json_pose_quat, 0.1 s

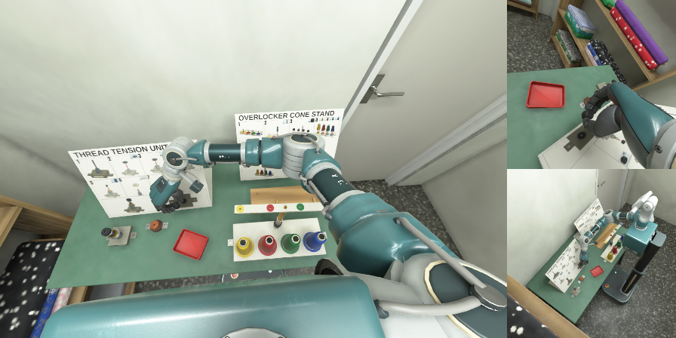R 347 243 156, 0 0 -100, -58 81 0, 15, tips 15 31 124, 24 61 125, 6 61 125, -10 40 58, -21 40 53. Base. Head -5 60. Camera 120 -6 758, 49 -4 -87, -9 -100 0
{"arm": {"position": [0.347, 0.243, 0.156], "rotation": [0.002, -0.305, 0.952, 0.000], "gripper": 0.015, "thumb": [0.015, 0.031, 0.124], "index": [0.024, 0.061, 0.125], "middle": [0.006, 0.061, 0.125], "ring": [-0.010, 0.040, 0.058], "little": [-0.021, 0.040, 0.053]}, "base": [0.000, 0.000, 0.000], "head": [-0.087, 1.049]}

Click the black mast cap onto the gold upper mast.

{"arm": {"position": [0.380, 0.204, 0.179], "rotation": [0.002, -0.330, 0.944, 0.001], "gripper": 0.000, "thumb": [0.016, 0.042, 0.121], "index": [0.023, 0.056, 0.124], "middle": [0.006, 0.057, 0.123], "ring": [-0.010, 0.041, 0.057], "little": [-0.021, 0.041, 0.052]}, "head": [-0.086, 1.047]}
